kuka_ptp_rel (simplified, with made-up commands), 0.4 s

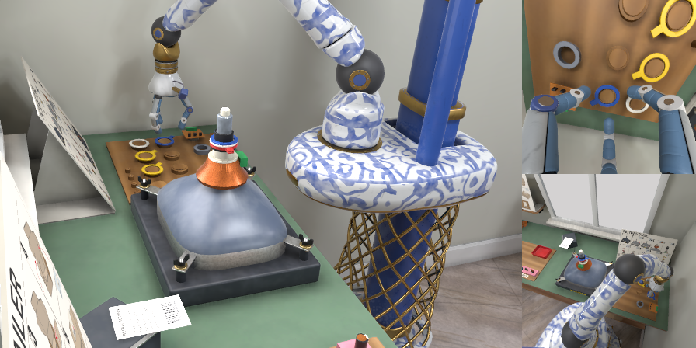R joints 32 41 -11 96 11 45 -32, 438 -315 71, -1 1 -100, 96 -28 -1, 61, tips 0 -39 146, 33 19 146, -33 19 147. Torso joints 495. Base. Camera 819 1152 711, -37 -81 -46, -92 38 8

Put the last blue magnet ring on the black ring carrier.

PTP_REL {A1 1.55, A2 4.63, A3 0.19, A4 -2.36, A5 1.09, A6 -2.17, A7 0.25}
GRIP(61.4)
